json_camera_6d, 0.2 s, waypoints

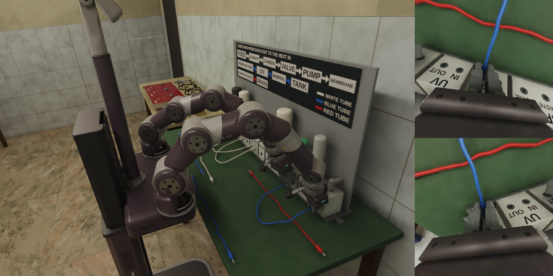R 397 255 968, 28 68 67, -34 -59 74, 13. L 341 189 1104, 41 85 34, -31 -22 92, 13. Base. Camera 759, -9 -89 -46
{"right": {"position": [0.397, 0.255, 0.968], "rotation": [-0.897, 0.437, -0.068, -0.342, -0.586, 0.735], "gripper": 0.013}, "left": {"position": [0.341, 0.189, 1.104], "rotation": [-0.858, 0.483, -0.176, -0.314, -0.222, 0.923], "gripper": 0.013}, "base": [0.000, 0.000, 0.000]}

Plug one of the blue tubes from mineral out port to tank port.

{"right": {"position": [0.411, 0.251, 0.971], "rotation": [-0.892, 0.447, -0.061, -0.342, -0.584, 0.736], "gripper": 0.000}, "left": {"position": [0.356, 0.184, 1.106], "rotation": [-0.851, 0.497, -0.171, -0.312, -0.217, 0.925], "gripper": 0.000}, "base": [0.000, 0.000, 0.000]}
